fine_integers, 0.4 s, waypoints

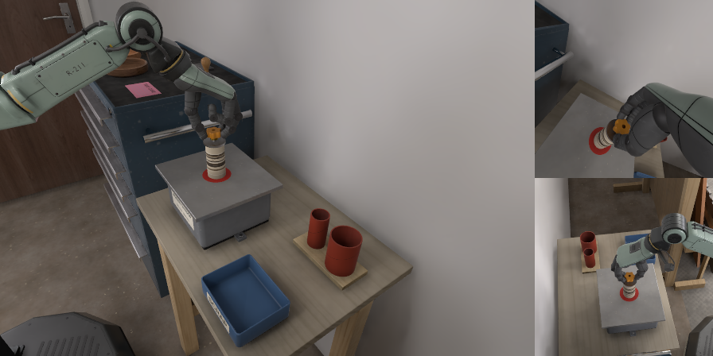R 600 137 251, 0 0 -100, 97 26 0, 26, tips 20 33 148, 31 78 150, 8 78 149, -13 49 72. Camera 588 -554 593, 17 81 -57, 98 -18 3
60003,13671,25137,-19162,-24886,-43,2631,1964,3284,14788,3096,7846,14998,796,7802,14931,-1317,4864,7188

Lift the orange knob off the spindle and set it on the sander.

59901,13697,25554,-19062,-24957,-32,1140,2126,5041,14332,2922,6836,14767,742,6911,14630,-1318,4970,6886
